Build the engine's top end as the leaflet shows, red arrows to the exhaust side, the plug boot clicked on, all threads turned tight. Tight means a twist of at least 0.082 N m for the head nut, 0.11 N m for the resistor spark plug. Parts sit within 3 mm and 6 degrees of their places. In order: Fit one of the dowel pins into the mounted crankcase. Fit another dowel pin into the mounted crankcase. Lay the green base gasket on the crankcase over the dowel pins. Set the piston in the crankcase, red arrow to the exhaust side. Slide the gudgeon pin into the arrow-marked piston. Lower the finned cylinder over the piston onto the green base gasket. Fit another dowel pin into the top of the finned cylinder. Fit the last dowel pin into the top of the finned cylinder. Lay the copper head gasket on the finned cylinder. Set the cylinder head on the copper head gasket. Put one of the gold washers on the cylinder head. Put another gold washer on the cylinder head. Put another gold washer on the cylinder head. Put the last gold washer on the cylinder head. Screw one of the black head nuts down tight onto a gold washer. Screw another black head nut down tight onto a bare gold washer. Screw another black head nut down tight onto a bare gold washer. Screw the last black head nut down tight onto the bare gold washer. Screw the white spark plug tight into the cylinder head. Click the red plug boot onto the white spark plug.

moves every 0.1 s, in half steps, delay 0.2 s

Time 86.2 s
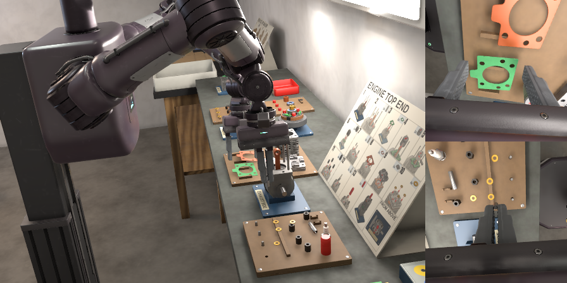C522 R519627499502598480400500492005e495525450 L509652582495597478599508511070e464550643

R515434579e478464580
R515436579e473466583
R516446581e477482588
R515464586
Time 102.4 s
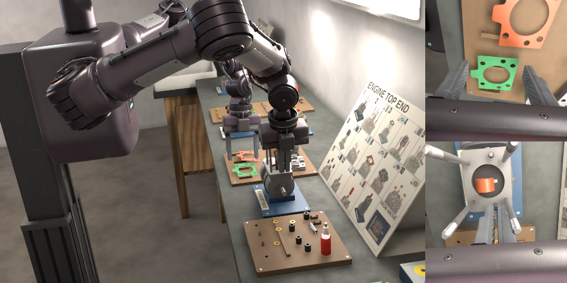C522 R532636523499598519600499509004e499533451 L509652582495597478599508511070e464550643

R498518497
R499524498
R499528498
hold
hold
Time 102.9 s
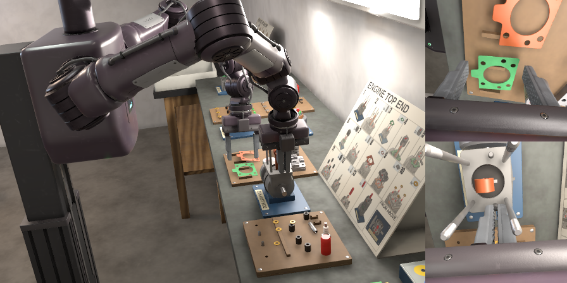C522 R532637523499598520600499509004e500534451 L508652582495597478599508511070e464550643

R498522497
hold
R498520497
R498510497
R498500497497500500510
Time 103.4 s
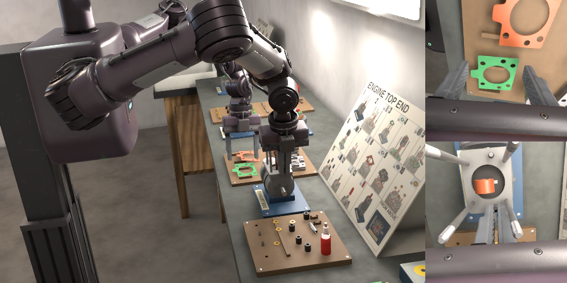C522 R532637523499598520600499509004e500534451 L509652582495597478599508511070e464550643

R498498497497500500508
hold
hold
R496496498
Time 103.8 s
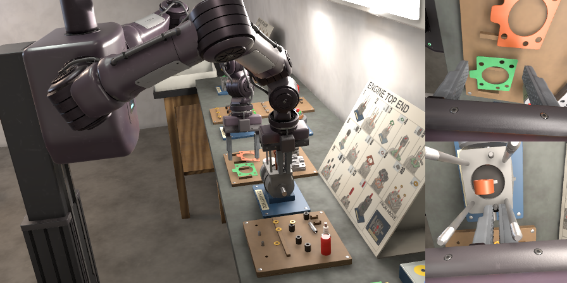C522 R532637523499598518600500509013e500534451 L509653582495597478599508511070e464551643

R497486500
R497478500
hold
R498494497
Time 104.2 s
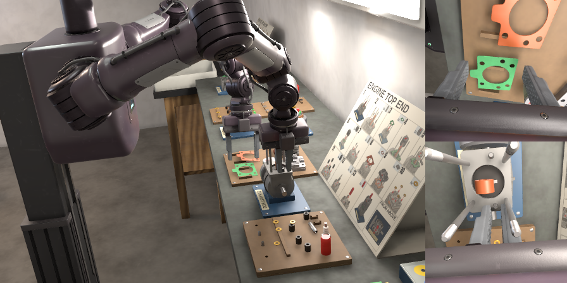C522 R532635523499598518600499509012e499533451 L509652582495597478599508511070e464550643

hold
R499498498500500500488
hold
hold
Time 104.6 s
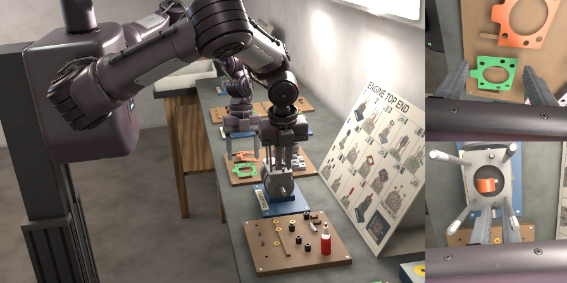C522 R532634523499598518600500509012e499532451 L509652582495597478599508511070e464550643

hold
R498500497
hold
R498504497
R497512500
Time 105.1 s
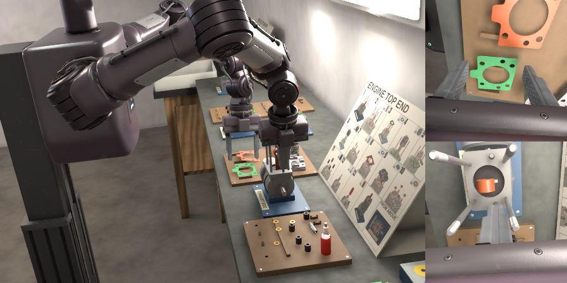C522 R532634523499598518600500509000e499532451 L509652582495597478599508511070e464550643

R497516500
R497518500
R497526500
R497532500
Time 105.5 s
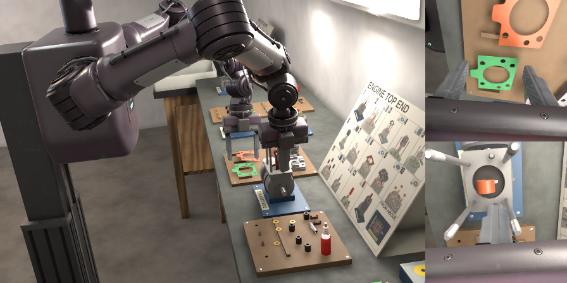C522 R532636523499598518600499509000e499533451 L509652582495597478599508511070e464550643

R497536500
hold
hold
R499522498498500501500
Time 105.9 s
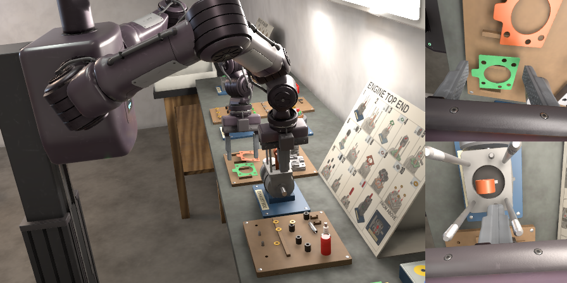C522 R532636523500598519600499509000e500533451 L508652581495597478599507511070e464550643

R499510498e500498507
R498502497
R498494497
R499492498
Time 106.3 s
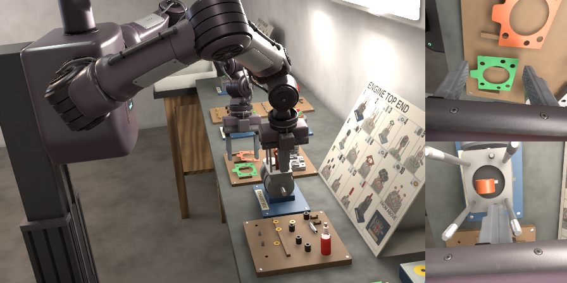C522 R532636523498598519600500509000e499533451 L509653582495597478599508511070e464551643

hold
hold
hold
L498514494
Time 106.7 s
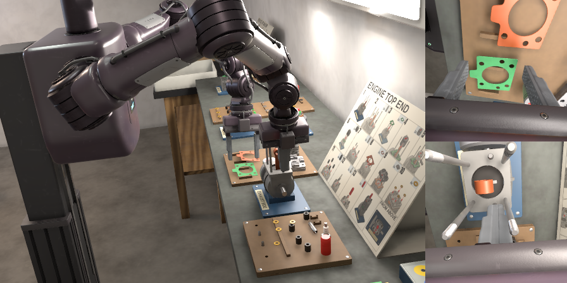C522 R532635523499598518600500509000e499532451 L509652582495597478599508511070e464550643

L498528491e515522493
L498526494e510524497
L498518497499500498500e503522500
hold
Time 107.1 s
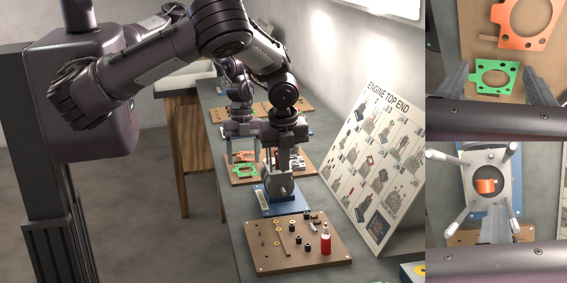C522 R532635523499598518600499509000e499532451 L509656581495597478599508511070e465553642

hold
hold
L499500498500500500484
hold
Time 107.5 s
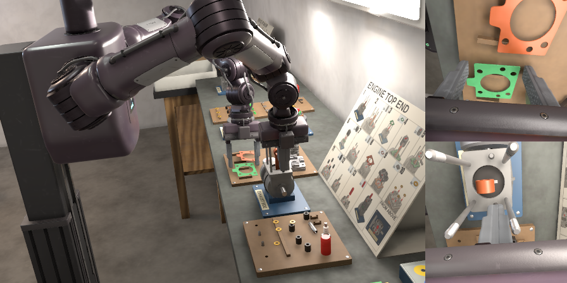C522 R532635523499598518600499509000e499532451 L509658581495597477599507511070e465555643

hold
hold
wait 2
L497498500502500499496
hold
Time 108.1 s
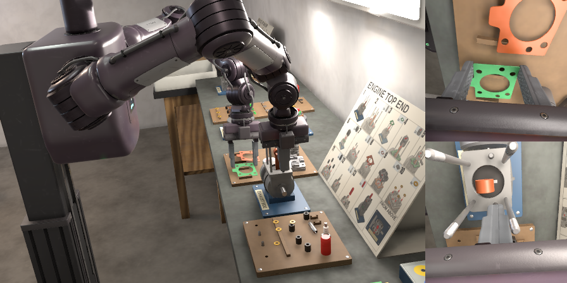C522 R532635523499598518600499509000e499532451 L509658581495597477599507511057e465555643

hold
hold
R498472494
R498442491
R498418491 L498498497500500500500
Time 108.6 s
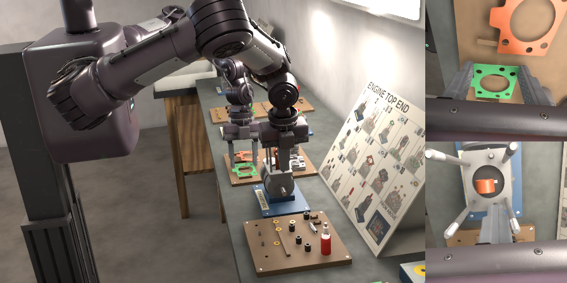C522 R532635523499598518600499509000e499532451 L509658581496597478599507511057e465555643

R498412487500504500517 L498494497
R501430479497524500500 L499474496
R507462470493548500500 L501452492
R511500464490570503500 L509432476
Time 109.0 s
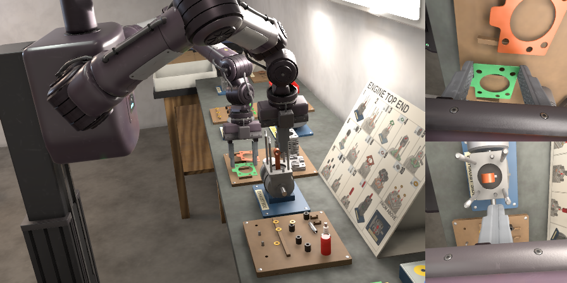C522 R532619522499598519600499508000e494524447 L509658581496597478599507511057e465555643

R513526458488586504500e511516502 L515420461499502498500
R512538456489592506500e514522505 L521414451498502497500
R509538456490594507500e516528505 L521410449498502497500
R507536457492592509500e518532504 L520408447496502498500
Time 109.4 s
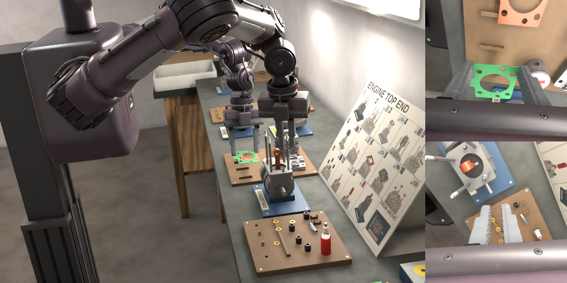C522 R534617514505599510591500459017e493524445 L511644576496597477599506510057e465550642

R508536458493592508500e518534501 L520408447495502496500
R507536460496592511500e518540497 L522410446
R505536461497592512500e514540492 L523414445498500497500
R507538460500592513500e509542483 L529428433496500495500
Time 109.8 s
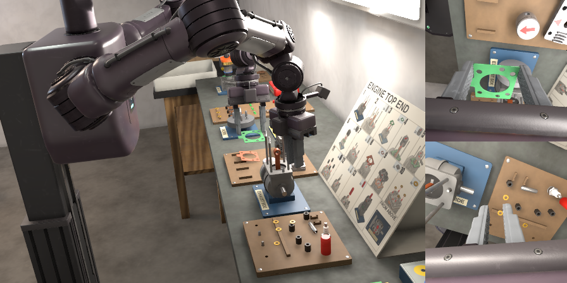C522 R537626505502600501542500409017e497531445 L516624565499597474600504509057e468542638

R507536462501592512500e507542480 L533446422496502495500
R507536462503592510500 L536472415498502497500
R508536464506592511500 L532494420498500497500
R509536466507592510500 L521518449498500497500e531504461
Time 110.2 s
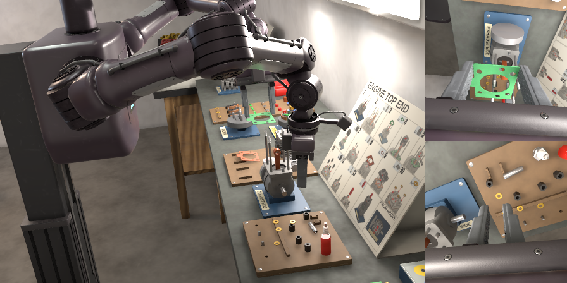C522 R539634497493600502472500404017e499540441 L523608551501596472600501508057e475535628

R510534467509592508500 L509530478e517510482
R509534473511588504500 L499522498
R509536476510578503500 L495508504
R505538484507548502500
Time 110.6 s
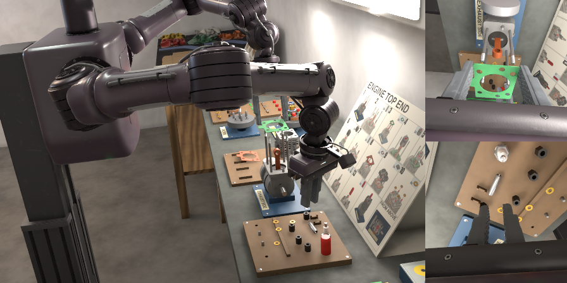C522 R541643489490599514416500445017e496550430 L528611538502596471600500508057e482535619

R502536493503520500500
R500522500
hold
R497498502500500500500
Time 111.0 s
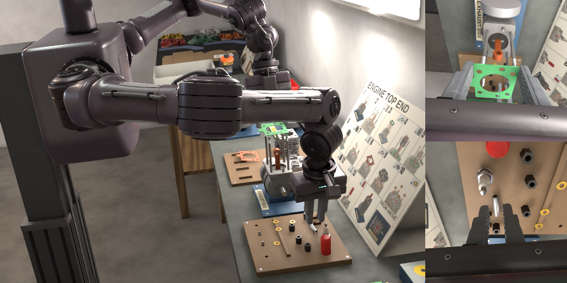C522 R543651485496597522402500482017e492558424 L528612538503596471600500508057e482535620

hold
hold
hold
hold
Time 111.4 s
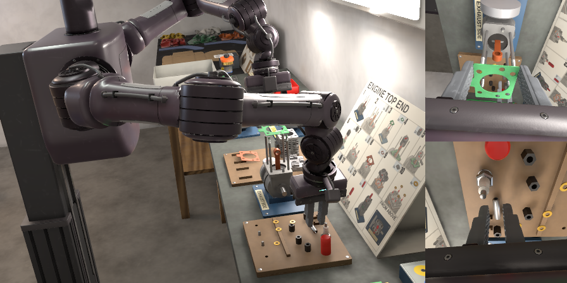C522 R543652485496597522402500482017e492558424 L528612539502596471600500508057e482535620

R497498502
hold
L497498502
hold
R498498501
L498500501
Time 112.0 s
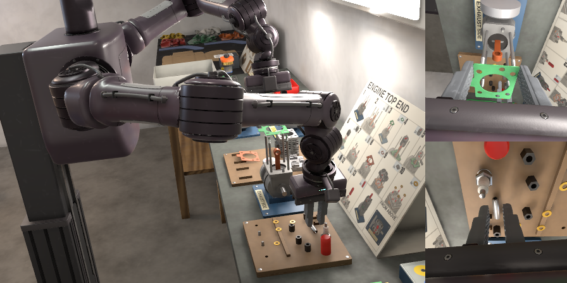C522 R543652485496597522402500482017e492558424 L528612539502596471600500508057e482535620

L501504502
L500506500
L500510500497500500500
L498512501
L497512502
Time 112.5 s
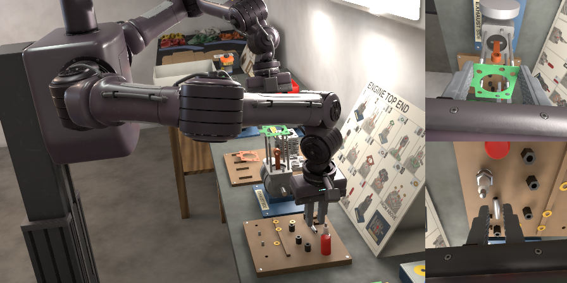C522 R543652485496597522402500482017e493558424 L528613539502596471600500508057e483536619

L497508500
L497504500
hold
hold
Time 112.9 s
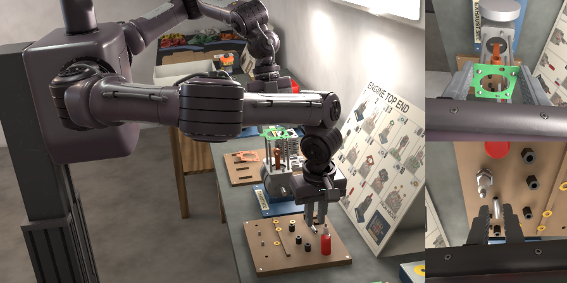C522 R543652485496597522402500482017e493558424 L528616539502595470600500508057e483537620

L497520502500498500500
L497542502
L498556501
L498558501
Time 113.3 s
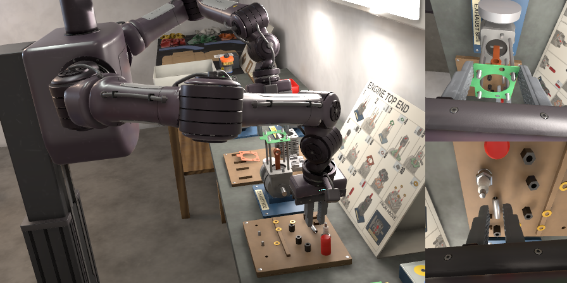C522 R543652485496597522402500482017e493558424 L528619539503595470600500508057e483538620

L498556501e513522490
L497550500
L496538501
L497524502
